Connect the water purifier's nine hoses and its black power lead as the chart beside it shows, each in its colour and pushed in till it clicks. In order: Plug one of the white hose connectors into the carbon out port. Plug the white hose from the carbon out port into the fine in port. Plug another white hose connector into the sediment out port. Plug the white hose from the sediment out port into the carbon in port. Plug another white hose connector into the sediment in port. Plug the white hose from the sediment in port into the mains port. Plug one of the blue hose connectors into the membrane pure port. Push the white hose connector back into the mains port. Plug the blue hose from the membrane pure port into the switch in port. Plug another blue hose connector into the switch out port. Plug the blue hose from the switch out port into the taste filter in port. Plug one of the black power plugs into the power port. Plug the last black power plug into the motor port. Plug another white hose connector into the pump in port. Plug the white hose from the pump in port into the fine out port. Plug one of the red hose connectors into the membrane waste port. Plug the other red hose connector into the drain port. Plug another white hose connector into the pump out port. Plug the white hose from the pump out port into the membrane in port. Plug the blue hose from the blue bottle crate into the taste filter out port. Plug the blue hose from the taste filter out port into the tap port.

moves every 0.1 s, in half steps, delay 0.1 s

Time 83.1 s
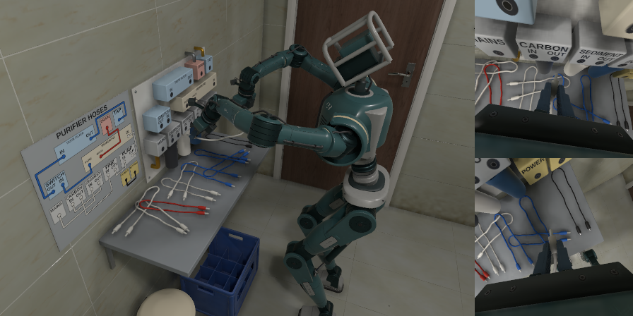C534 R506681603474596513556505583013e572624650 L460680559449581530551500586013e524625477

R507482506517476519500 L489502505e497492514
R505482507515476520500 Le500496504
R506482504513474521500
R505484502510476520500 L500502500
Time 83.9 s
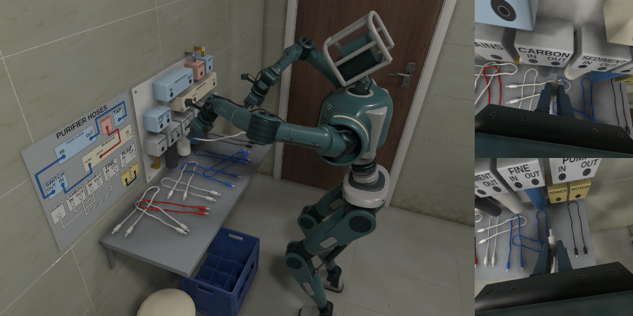C534 R508675604445582515527500596013e580618657 L458681559449581529550500587013e523625479

R500498500501498502500
hold
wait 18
L496502502500496500500
L493502503500492500500
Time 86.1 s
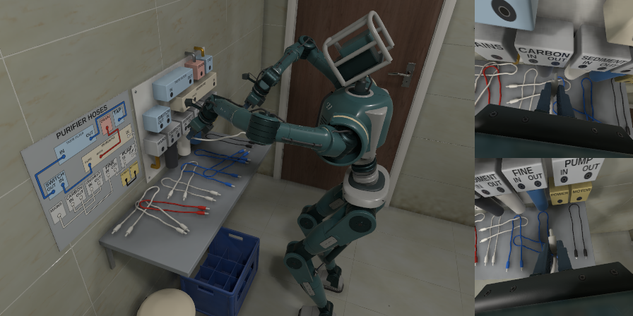C534 R508674604444581515526500597013e581618657 L458681559449581529550500587013e523625479

L491504504500490500500
L492504506500490500500
L492506506500490500500
L491504504500490500500
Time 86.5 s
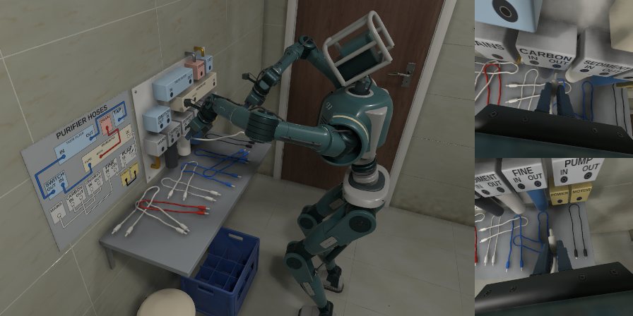C534 R508674604444581515526500597013e581618657 L457682560447581525543500590013e522624482

L487504505500490500500
L485502506
L487502505499498498500
L489500505
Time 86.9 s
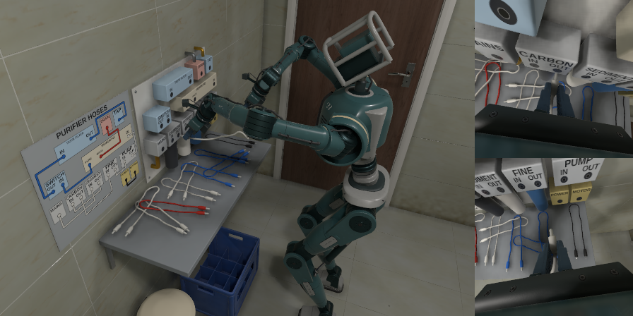C534 R508674604444581515526500597013e581618657 L454682561445581522538500592013e521624485

L487500505
L487500505501500502500
hold
hold
